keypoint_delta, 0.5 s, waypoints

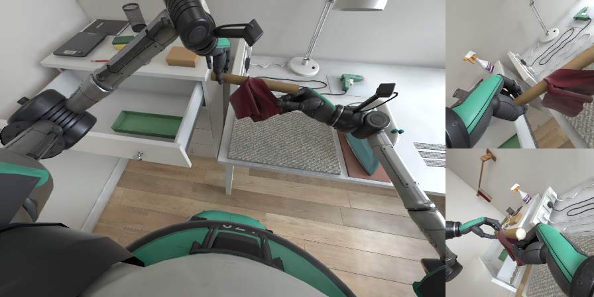R 161 316 322, -99 10 -8, -8 0 100, 0, tips 18 44 124, 22 54 127, 4 45 124, -13 47 122, -27 49 109. L -11 280 398, 1 100 8, -28 8 -96, 21, tips 17 -35 124, 21 -70 125, 4 -72 124, -13 -72 121, -27 -69 109. Base. Camera 533, -2 87 49, 100 2 0

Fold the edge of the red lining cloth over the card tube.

R502499498500502503500502503t501528486i496478490m501494496r500500500l500500500 L490499504504500515496502486t499486495i500511497m500499500r500501500l500501500 B500500500
